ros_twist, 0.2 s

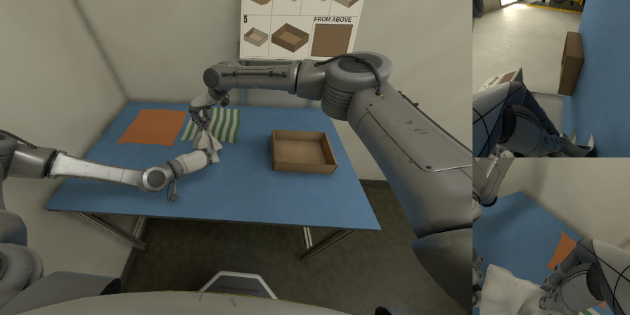R 663 186 957, 0 0 -100, 0 100 0, 0, tips 17 42 136, 25 56 136, 6 55 137, -11 52 131. L 568 161 880, 79 -7 -61, -21 90 -38, 0, tips 17 -42 136, 18 -57 136, 7 -47 70, -11 -45 62. Base. Head 5 50. Camera 133 9 1415, 64 5 -77, 9 -100 0

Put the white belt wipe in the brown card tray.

right_twist: {linear: {x: -0.002, y: 0.001, z: 0.014}, angular: {x: 0.00, y: 0.00, z: 0.00}}
right_gripper: {position: 0.000}
right_thumb: {thumb_x: 0.000, thumb_y: 0.000, thumb_z: 0.000}
right_index: {index_x: 0.000, index_y: 0.000, index_z: 0.000}
right_middle: {middle_x: 0.000, middle_y: 0.000, middle_z: 0.000}
right_ring: {ring_x: 0.000, ring_y: 0.000, ring_z: 0.000}
left_twist: {linear: {x: -0.018, y: 0.013, z: 0.037}, angular: {x: 0.20, y: 0.29, z: -0.25}}
left_gripper: {position: 0.000}
left_thumb: {thumb_x: 0.000, thumb_y: 0.000, thumb_z: 0.000}
left_index: {index_x: 0.000, index_y: 0.000, index_z: 0.000}
left_middle: {middle_x: 0.000, middle_y: -0.005, middle_z: -0.005}
left_ring: {ring_x: 0.000, ring_y: 0.000, ring_z: 0.000}
cmd_vel: {linear: {x: 0.000, y: 0.000}, angular: {z: 0.00}}
head: {pan: 0.00, tilt: 0.00}
